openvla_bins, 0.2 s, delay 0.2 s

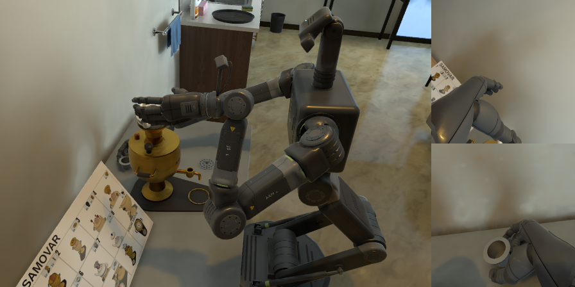R -374 75 1353, -27 92 -29, -96 -22 20, 43, tips 15 7 124, 15 86 125, 6 44 74, -10 40 66, -22 39 59. L -153 -123 829, -66 -27 70, 74 -36 56, 96, tips 15 12 123, 21 -106 124, 4 -106 125, -13 -107 122, -28 -104 102. Base. Camera 921, 6 -80 -60

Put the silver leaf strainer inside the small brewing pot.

128 128 128 128 128 128 89 128 129 128 128 126 128 128 128 128 129 128 128 128 128 128 128 128 128 128 128 128 255 128 128 128 128 128 128 128 128 128 128 128 128 128 128 128 128 128 128
